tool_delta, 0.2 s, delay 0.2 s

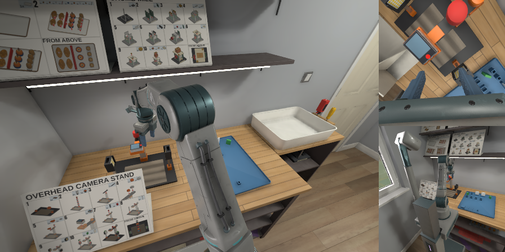R -202 481 548, -7 100 3, 34 0 94, 63. Base. Camera 776, 0 59 81, 100 0 0

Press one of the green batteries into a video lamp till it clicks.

R411575514496504540497 B500500500
